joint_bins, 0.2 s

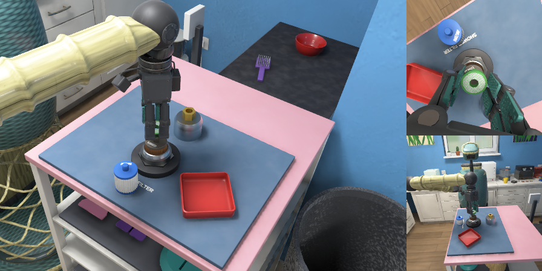R joints 113 32 88 108 112 94 -147, 636 -10 984, 0 0 -100, -69 72 0, 44. Torso joints 443. Camera 1024 -532 1531, -34 67 -66, 85 52 8

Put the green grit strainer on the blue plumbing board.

130 125 129 135 131 125 138 79 128
